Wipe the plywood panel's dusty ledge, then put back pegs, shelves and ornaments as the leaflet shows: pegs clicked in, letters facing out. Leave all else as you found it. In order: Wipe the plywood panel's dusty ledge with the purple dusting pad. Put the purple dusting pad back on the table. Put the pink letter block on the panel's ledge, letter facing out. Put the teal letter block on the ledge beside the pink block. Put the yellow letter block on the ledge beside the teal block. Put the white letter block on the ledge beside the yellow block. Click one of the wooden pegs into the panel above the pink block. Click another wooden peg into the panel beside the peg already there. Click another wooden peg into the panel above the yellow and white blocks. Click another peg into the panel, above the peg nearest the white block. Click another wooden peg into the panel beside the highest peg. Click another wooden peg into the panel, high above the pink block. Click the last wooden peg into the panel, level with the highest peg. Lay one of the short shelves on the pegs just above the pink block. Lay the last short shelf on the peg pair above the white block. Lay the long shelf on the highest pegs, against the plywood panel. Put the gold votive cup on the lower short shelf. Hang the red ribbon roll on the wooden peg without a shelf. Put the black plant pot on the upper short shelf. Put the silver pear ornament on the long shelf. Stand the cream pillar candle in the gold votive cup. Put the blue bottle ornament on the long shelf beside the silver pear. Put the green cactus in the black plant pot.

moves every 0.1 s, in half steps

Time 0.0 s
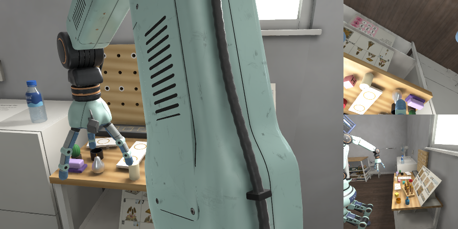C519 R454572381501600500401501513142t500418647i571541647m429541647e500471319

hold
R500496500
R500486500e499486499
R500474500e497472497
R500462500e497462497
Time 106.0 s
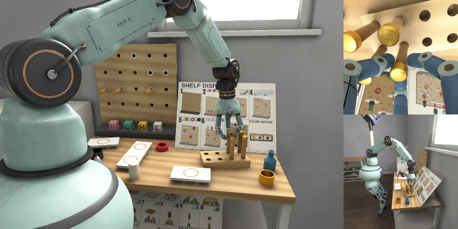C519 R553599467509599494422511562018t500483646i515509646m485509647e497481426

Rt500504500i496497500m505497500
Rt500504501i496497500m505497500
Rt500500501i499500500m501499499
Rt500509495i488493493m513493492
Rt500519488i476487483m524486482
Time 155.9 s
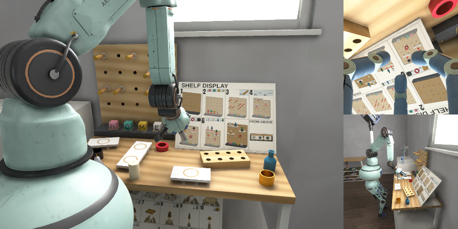C519 R508594459520575563467445577033t500476647i521512646m479512646e487460419

R529552389477530532500
R522552388477530532500
R514552389479530530500
R508548397480528529500
R502536419483522523500
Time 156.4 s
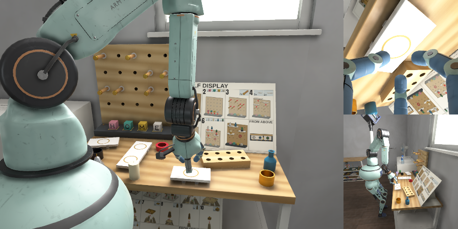C519 R512608429511590543505456590033t500476647i521512646m479512646e502465408

R498526445488514516500
R498514474
R500504494499502501500
hold
hold
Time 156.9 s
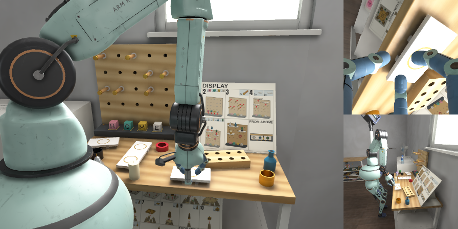C519 R512611421507592538514461591033t500476647i521512646m479512646e505467405

Rt500509500i510506500m490506500
Rt500517496i514508503m486508503
Rt500524488i516509503m484509503
Rt500526483i516509502m484510502
Rt500523480i517510500m483510500
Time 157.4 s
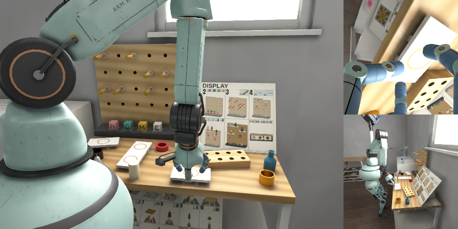C519 R512611422507592538514461591042t500501636i537522649m463522649e505467405

Rt500519482i517510499m483510499
Rt500515484i517510498m483510498
Rt500513481i517510497m483510497
Rt500509487i517510495m483509495
Rt500504492i514508496m486508496
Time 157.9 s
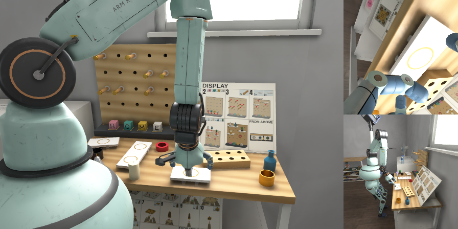C519 R512611422507592538514461591099t500526608i563536646m437536646e505467405

Rt500501495i511506496m490506497
Rt500500496i508504498m493504498
Ri505503498m495503498
Rt500500497i504503499m495503499
Rt500500497i504503499m496502499
